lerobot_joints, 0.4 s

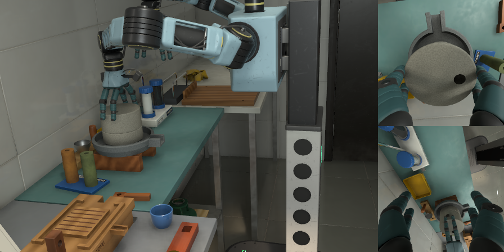R joints 116 26 -92 98 -66 91 91, 428 -35 1107, 3 8 -100, -95 31 0, 110, tips 19 -63 131, 19 63 131, -19 63 131, -19 -63 131. L joints 120 51 -121 109 -75 78 137, 454 218 980, 0 0 -100, 8 100 0, 112, tips 19 68 129, 19 -71 128, -19 -71 128, -19 69 129. Torso joints 687. Base. Camera -179 1368 1367, 31 -89 -33, -95 -31 -7
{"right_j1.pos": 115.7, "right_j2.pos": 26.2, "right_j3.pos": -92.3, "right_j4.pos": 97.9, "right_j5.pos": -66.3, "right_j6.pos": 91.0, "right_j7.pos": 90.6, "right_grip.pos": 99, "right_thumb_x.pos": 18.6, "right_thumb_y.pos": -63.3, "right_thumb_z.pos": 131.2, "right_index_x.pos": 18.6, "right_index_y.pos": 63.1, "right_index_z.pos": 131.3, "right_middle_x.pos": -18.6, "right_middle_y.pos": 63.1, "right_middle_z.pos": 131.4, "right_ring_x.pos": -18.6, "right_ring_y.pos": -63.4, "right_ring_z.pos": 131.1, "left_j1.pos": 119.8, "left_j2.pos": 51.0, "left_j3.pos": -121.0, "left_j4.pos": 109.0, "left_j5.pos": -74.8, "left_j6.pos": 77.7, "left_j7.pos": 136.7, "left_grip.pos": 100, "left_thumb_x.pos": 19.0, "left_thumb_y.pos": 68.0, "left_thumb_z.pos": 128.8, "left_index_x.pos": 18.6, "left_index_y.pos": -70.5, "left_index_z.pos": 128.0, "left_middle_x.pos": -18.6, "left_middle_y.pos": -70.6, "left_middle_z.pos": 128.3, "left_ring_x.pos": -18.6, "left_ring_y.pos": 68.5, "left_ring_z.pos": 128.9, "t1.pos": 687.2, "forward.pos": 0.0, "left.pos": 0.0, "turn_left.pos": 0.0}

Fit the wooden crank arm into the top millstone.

{"right_j1.pos": 115.7, "right_j2.pos": 26.1, "right_j3.pos": -92.3, "right_j4.pos": 97.9, "right_j5.pos": -66.2, "right_j6.pos": 91.0, "right_j7.pos": 90.6, "right_grip.pos": 98, "right_thumb_x.pos": 18.6, "right_thumb_y.pos": -63.3, "right_thumb_z.pos": 131.3, "right_index_x.pos": 18.6, "right_index_y.pos": 63.0, "right_index_z.pos": 131.3, "right_middle_x.pos": -18.6, "right_middle_y.pos": 63.0, "right_middle_z.pos": 131.5, "right_ring_x.pos": -18.6, "right_ring_y.pos": -63.4, "right_ring_z.pos": 131.2, "left_j1.pos": 119.8, "left_j2.pos": 51.0, "left_j3.pos": -121.1, "left_j4.pos": 109.0, "left_j5.pos": -74.9, "left_j6.pos": 77.8, "left_j7.pos": 137.1, "left_grip.pos": 100, "left_thumb_x.pos": 18.9, "left_thumb_y.pos": 71.4, "left_thumb_z.pos": 128.6, "left_index_x.pos": 18.6, "left_index_y.pos": -74.3, "left_index_z.pos": 126.1, "left_middle_x.pos": -18.6, "left_middle_y.pos": -74.3, "left_middle_z.pos": 126.3, "left_ring_x.pos": -18.6, "left_ring_y.pos": 72.0, "left_ring_z.pos": 128.1, "t1.pos": 687.1, "forward.pos": 0.0, "left.pos": 0.1, "turn_left.pos": 0.0}
